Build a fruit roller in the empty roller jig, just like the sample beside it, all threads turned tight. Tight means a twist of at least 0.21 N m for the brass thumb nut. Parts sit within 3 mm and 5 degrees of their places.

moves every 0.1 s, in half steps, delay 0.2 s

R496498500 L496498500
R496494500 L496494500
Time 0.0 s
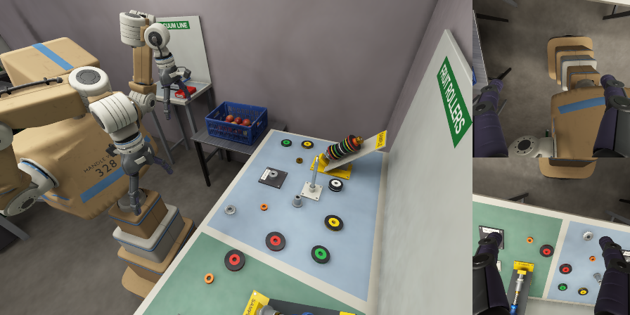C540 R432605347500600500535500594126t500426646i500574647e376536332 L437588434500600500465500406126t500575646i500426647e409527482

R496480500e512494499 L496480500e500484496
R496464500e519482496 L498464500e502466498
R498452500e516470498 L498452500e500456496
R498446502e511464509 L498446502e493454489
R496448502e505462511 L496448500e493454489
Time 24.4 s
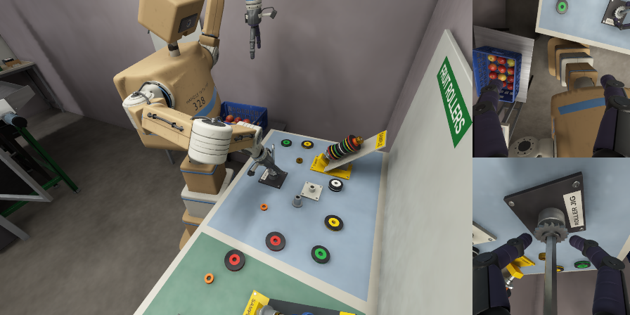C540 R522661414537587532436499577051t500465646i500533646e476570349 L515563496500600500474500403126t500575646i500426647e482502540

R456462428500514498500e434472442
R454476412500518500500
R459492403500520500500
R463506399500522500500e398524442
R469516404500522500500e403532454
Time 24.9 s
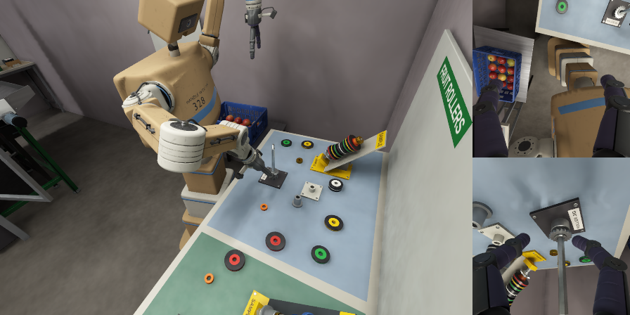C540 R512652398541587529443500582056t500463646i500536646e461564336 L515563495500600500474500403126t500575646i500426647e482502540

R477526421500518500500e427526473
R485532438498512500500
R494530469498506500500
R501522492
R502510502
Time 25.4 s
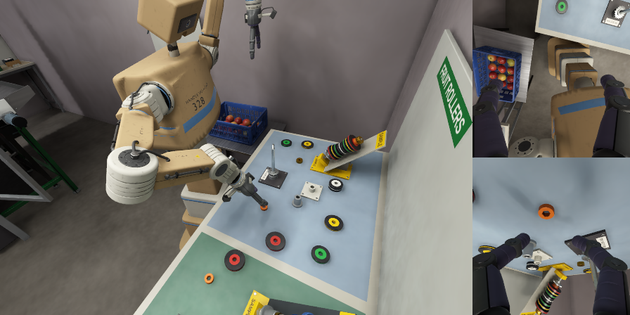C540 R505658375545587522457500590056t500463646i500536646e438570325 L515563495500600500474500403126t500575646i500426647e482502540

hold
hold
hold
hold
R500498502
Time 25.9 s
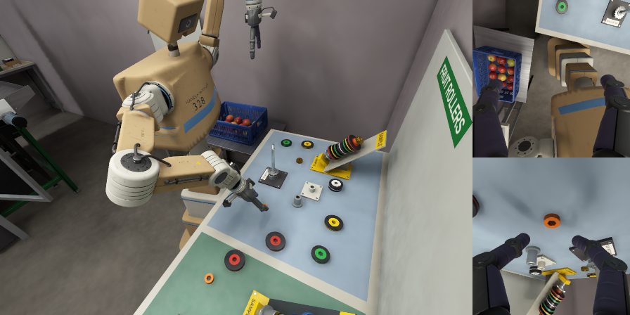C540 R505661373545587521458500591056t500463646i500536646e438572325 L515563495500600500474500403126t500575646i500426647e482502540

R502506504t500505500i500495500
R507522507e512522503
R509534507
R509536509t500505500i500495500
R507530507i500495500
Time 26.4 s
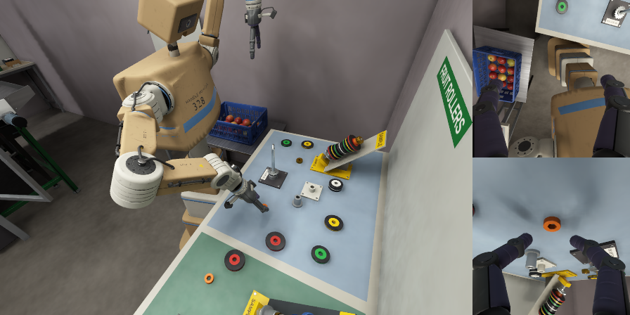C540 R506665374545587521458500591048t500467646i500532646e440574326 L515563495500600500474500403126t500575646i500426647e482502540

R504520504t500504500
R502508504t500503499i500495499
Rt500500501i500500501
Rt500504499i500494499
Rt500508498i500489497
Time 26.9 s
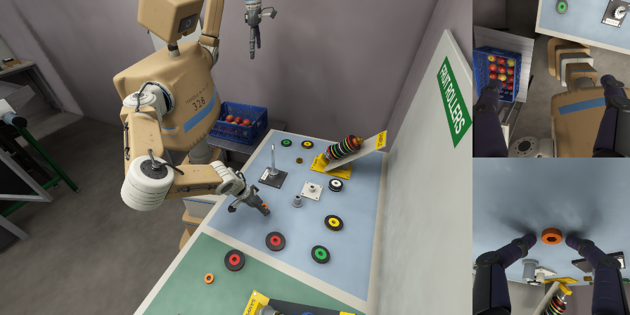C540 R508671375545587521458500591037t500473645i500526646e443578327 L515563495500600500474500403126t500575646i500426647e482502540

Rt500511497i500485496
Rt500511497i500485495
R498498502t500508498i500489497
Rt500505499i500495499
Rt500503500i500496500
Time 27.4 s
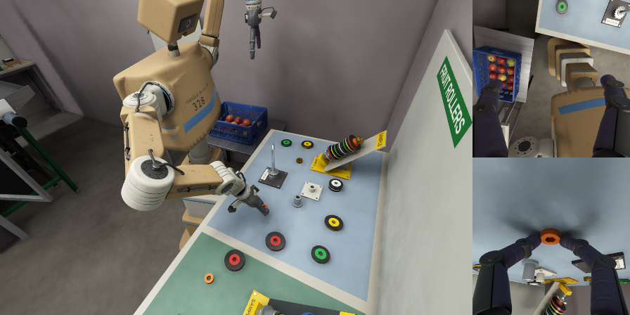C540 R508671375545587521458500591023t500479644i500518644e444578327 L515563495500600500474500403126t500575646i500426647e482502540

R498496502t500504500i500494499
R498490502t500505499i500491498
R500478502t500504499i500493498
R500462504500498500500t500505499
R501438508500494500500
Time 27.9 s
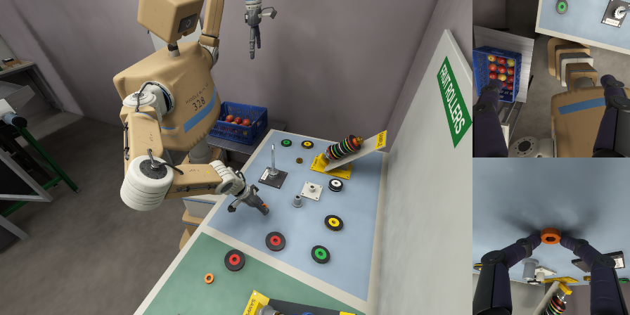C540 R508670375545587521458500591023t500479645i500519645e443578327 L515563495500600500474500403126t500575646i500426647e482502540

R504408515500488500500
R507390525500482500500t500507498i500492498e502444500
R512384538500476500500t500508497i500490497e511438505
R517384548500472500500t500509497i500488496e525438513
R519388559500470500500t500510497i500485495
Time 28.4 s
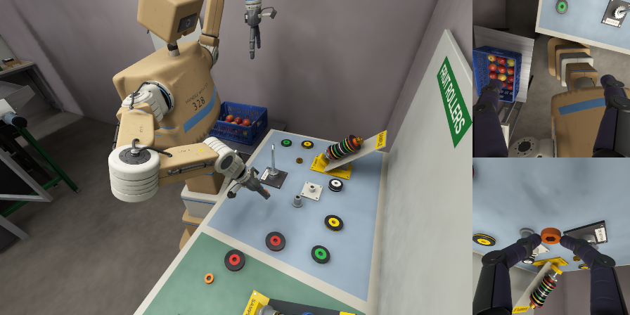C540 R509649378543586526449500586023t500479646i500519646e441569326 L515563495500600500474500403126t500575646i500426647e482502541

R524394567500470500500t500511496i500483494
R527402578500470502500
R528420588500474502500t500510497i500486495
R531442596500476500500t500505498i500492497e570452558
R530470590500482500500t500504499i500494499
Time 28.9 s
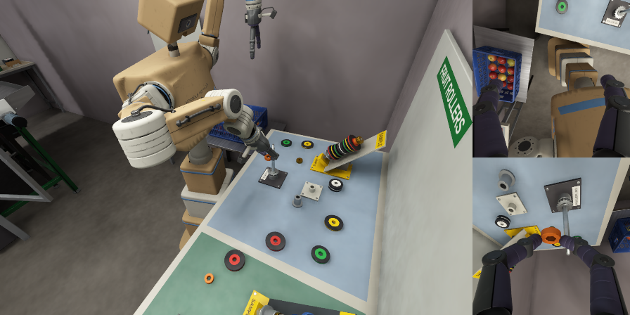C540 R516621396535587536428500569022t500480645i500518645e451553332 L515563495500600500474500403126t500575646i500426647e482502540

R520502569500488500500
R511520542502494498500i500494498
R504520517t500506498i500492497
R498514504
Ri500492498
